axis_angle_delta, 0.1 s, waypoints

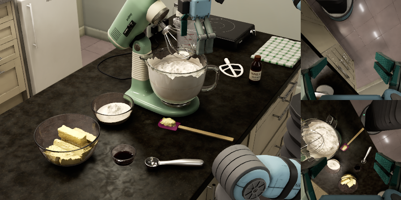R 307 -407 307, 0 0 -100, 0 100 0, 120. L 552 212 190, 0 0 -100, 0 100 0, 120. Camera 826 568 809, -31 -79 -53, -93 37 0

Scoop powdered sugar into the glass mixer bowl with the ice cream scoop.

stay
